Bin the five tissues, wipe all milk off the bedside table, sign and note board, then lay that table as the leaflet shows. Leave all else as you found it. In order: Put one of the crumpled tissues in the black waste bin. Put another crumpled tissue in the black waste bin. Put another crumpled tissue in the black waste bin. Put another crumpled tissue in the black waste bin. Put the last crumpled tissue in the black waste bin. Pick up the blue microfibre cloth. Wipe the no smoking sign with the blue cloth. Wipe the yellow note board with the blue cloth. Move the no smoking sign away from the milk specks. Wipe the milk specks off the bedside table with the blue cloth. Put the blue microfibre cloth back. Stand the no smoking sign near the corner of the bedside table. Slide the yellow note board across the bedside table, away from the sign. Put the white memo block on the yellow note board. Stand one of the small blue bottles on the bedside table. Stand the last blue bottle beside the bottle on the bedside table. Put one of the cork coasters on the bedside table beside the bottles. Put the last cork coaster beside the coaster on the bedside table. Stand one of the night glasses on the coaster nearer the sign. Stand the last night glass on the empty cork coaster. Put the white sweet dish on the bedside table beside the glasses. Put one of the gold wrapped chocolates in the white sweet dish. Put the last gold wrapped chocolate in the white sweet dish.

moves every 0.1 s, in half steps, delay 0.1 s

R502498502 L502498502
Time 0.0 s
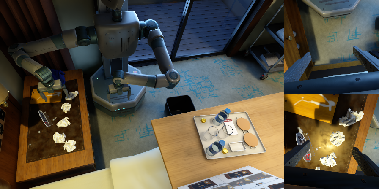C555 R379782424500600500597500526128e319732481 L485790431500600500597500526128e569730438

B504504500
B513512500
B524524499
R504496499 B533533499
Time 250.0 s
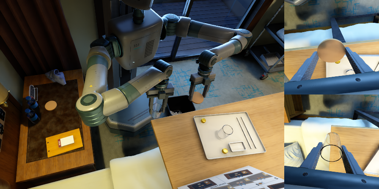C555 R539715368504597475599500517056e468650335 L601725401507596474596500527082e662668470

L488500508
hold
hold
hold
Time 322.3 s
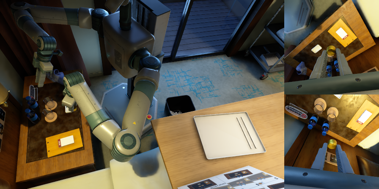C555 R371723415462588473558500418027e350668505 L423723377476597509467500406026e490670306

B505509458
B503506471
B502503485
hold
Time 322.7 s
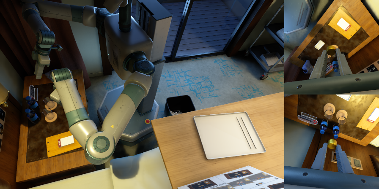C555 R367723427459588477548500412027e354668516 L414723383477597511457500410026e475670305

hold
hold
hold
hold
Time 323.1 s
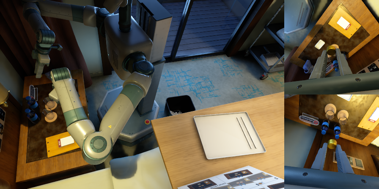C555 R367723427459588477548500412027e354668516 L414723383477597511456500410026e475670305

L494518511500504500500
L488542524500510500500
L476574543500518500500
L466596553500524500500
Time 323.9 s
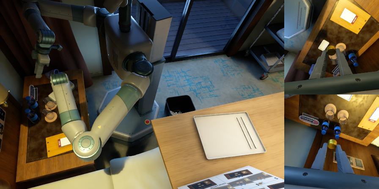C555 R367723427459588477548500412027e354668516 L406747396480597515440500420026e460688313

L457628570500532502500e442582555
L457628572500530502500e446580555
L457628570502530502500e451582560
L457630570502530502500e452580565
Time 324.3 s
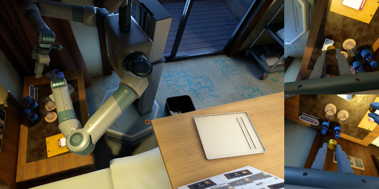C555 R367723427459588477548500412027e354668516 L399770408483597519426500433026e451702323

L457628570500530502500
L458628566500530502500
L466622555500524502500
L477614539500516502500
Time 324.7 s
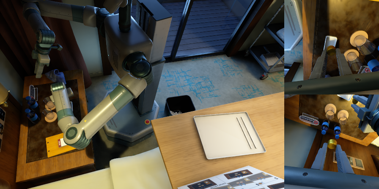C555 R367723427459588477548500412027e354668516 L392792420487597522415500447026e443715335

L486592522500508502500
L494574509
L498554500
L502542500502500500516
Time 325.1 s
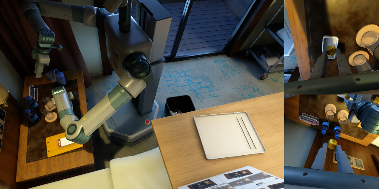C555 R367723427459588477548500412027e354668516 L389808424488597522412500452026e443723341

L502526498
L502512500
hold
hold
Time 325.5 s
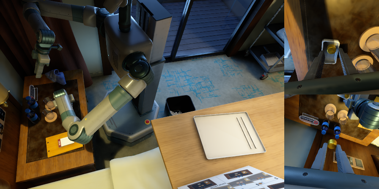C555 R367723427459588477548500412027e354668516 L390813424488597523412500452042e444725341

hold
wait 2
L503472496
R504502501 L505446493500500502505
R506522501500498500500 L508414487498498502500e495448473
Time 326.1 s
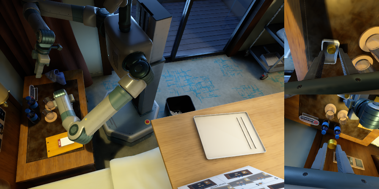C555 R367723427459588477548500412027e354668516 L390812424488597523412500452042e444725341

R509550504 L514400480498494500519e498438465
R515586507500494500500 L521392459500478500500
R519614507500494500500 L532398437500460500520
R523636508500492500500 L541404418500444500500
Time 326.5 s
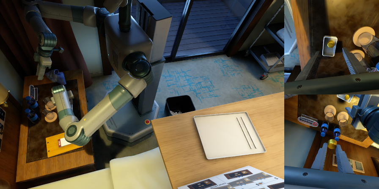C555 R368733428459588477550500413027e354677517 L392794419485597521416499445080e446714332

R525646508500492500500e507602507 L544408410500436500516
R527652511500490500500e509602516 L547412407500434500500
R528652511500490500500e514600513 L547414405500434500509
R535652510500490500500e518604511 L547414405500432500500
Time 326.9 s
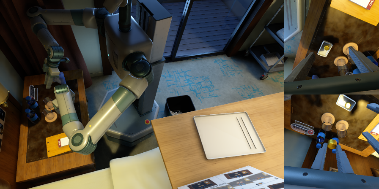C555 R372758429461588475554500416027e355695518 L399778404478596514442499419112e457707319

R543648508500488502500e521602506 L547414405500432498508
R556646506498486502500e527600499 L547416407500434498500
R564640503498484500500 L546420413500438498504
R559632502500486500500 L539434428500450500500
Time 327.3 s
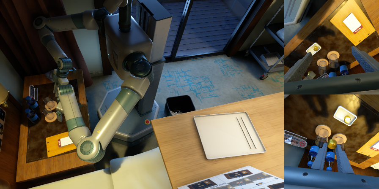C555 R379784430462588472560500420027e360712518 L406764387474596505478500402124e469699310

R546620502500488500500 L530450446500462500500
R528600501e525560496 L518472469500478500500
R512578502
R504558501
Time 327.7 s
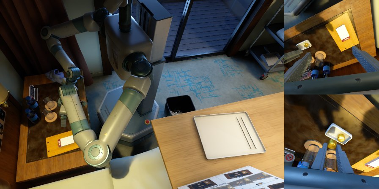C555 R387805430464588469565500424027e364724517 L410756378473596500500500400124e474696307

R502542500500500500515 L502498500
R502526500
hold
hold
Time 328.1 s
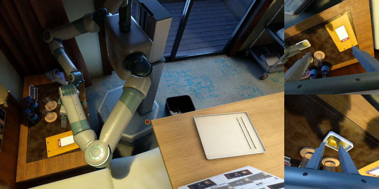C555 R387812430464588470565500424042e366727518 L410756378473596500500500400124e474696307

hold
hold
hold
hold
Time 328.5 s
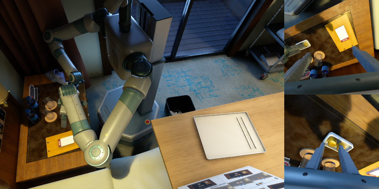C555 R387812430464588470565500424042e366727518 L410756378473596500500500400124e474696307

R500498502 L498498502
hold
hold
hold
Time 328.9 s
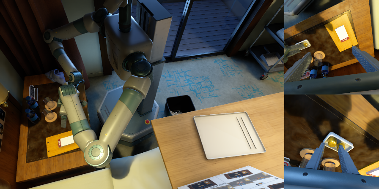C555 R387812430464588470565500424042e366727518 L410756378473596500500500400124e474696307

hold
hold
hold
R505474505500500500503
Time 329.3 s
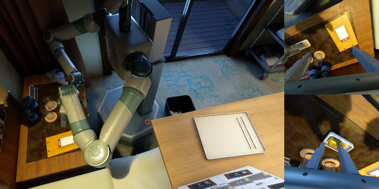C555 R387812430464588470565500424042e366727518 L410756378473596500500500400124e473696307

R511448508500500500506e487474504
R514418513e479458504
R513398517501502496529e477446502
R509382520508508489500e470430499
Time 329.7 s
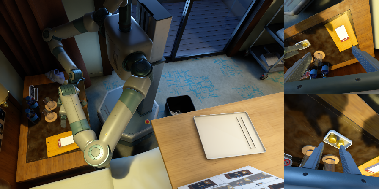C555 R388803431464588469565500424061e363722519 L410756378473596500500500400124e473696307

R502370521513514482529e465412492
R495360519519520475500e464396485
R490356521521522471514e466384488 L502500500
R491358519522524469500
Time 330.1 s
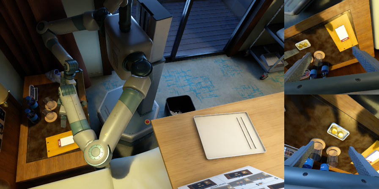C555 R388781435472594478558499419117e357705517 L410756378474596500500500400124e474696307

R491368519521522471506
R494392513516518476500
R496420509513512482500
R499454506508508489500
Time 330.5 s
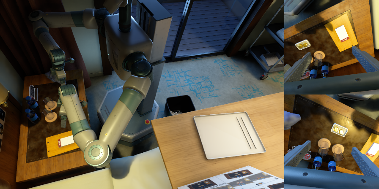C555 R387760437486599491548499412125e355691517 L410756378473596500500500400124e474696307

hold
hold
hold
hold
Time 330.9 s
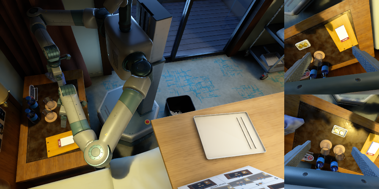C555 R386756438489599494546500411125e354689517 L410756378473596500500500400124e474696307

hold
hold
hold
R502498500
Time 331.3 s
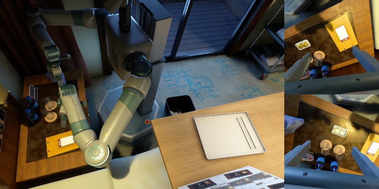C555 R386756438489599494546500411125e354689517 L410756378473596500500500400124e474696307

hold
hold
hold
hold
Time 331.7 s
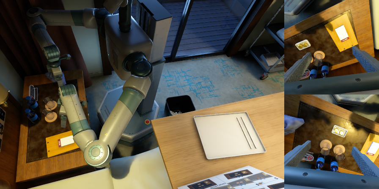C555 R386756438489599494546500411125e354689517 L410756378473596500500500400124e474696307

hold
hold
hold
hold
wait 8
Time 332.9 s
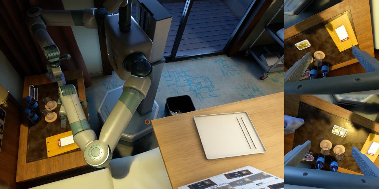C555 R386756438489599494546500411125e354689517 L410756378473596500500500400124e474696307

hold
hold
hold
hold
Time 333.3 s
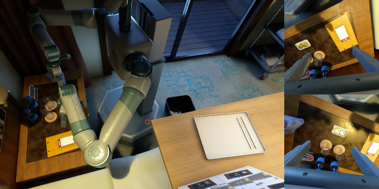C555 R386756438489599494546500411125e354689517 L410756378473596500500500400124e474696307

hold
hold
hold
hold
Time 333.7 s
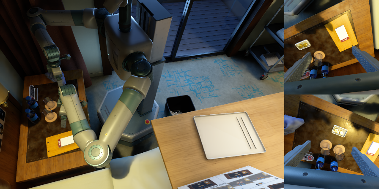C555 R386756438489599494546500411125e354689517 L410756378473596500500500400124e474696307

done
